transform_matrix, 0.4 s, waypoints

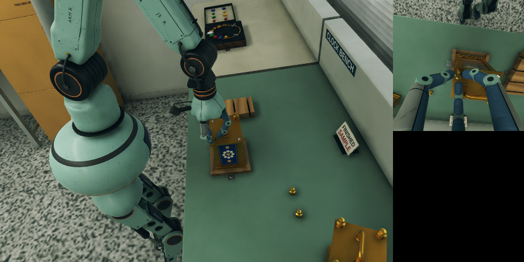R 289 -211 159, -1 0 -100, 68 73 0, 19, tips 0 -18 147, 15 9 146, -16 9 146. Base. Camera 121 -826 755, 15 73 -66, 93 -34 -17
matrix: -0.729 0.684 -0.005 0.289 0.684 0.729 -0.001 -0.211 0.003 -0.005 -1.000 0.159; gripper: 0.019; thumb: 0.000 -0.018 0.147; index: 0.015 0.009 0.146; middle: -0.016 0.009 0.146
base: 0.000 0.000 0.000

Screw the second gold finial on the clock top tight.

matrix: -0.995 -0.098 -0.004 0.290 -0.098 0.995 -0.003 -0.211 0.004 -0.002 -1.000 0.153; index: 0.016 0.009 0.147
